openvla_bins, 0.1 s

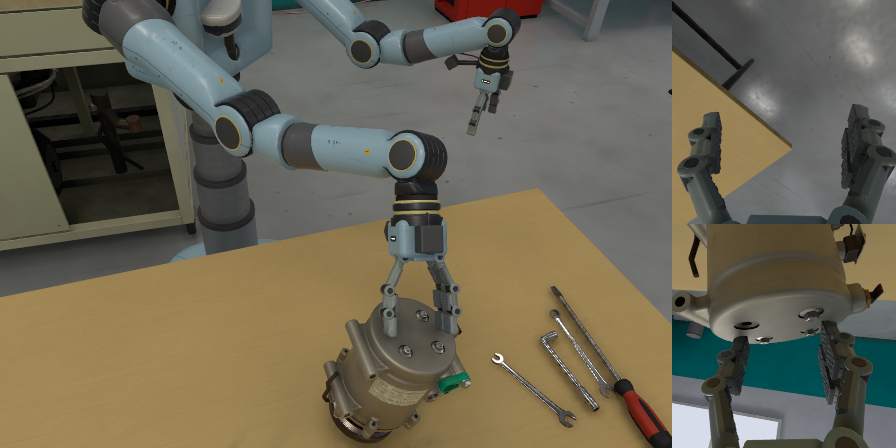R 111 140 739, 2 100 -1, 96 -1 28, 66. L 341 -242 1316, -4 75 66, 47 -57 67, 104. Camera 824, 1 -76 -65

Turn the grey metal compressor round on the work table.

129 127 130 132 119 120 162 128 128 128 128 128 128 255
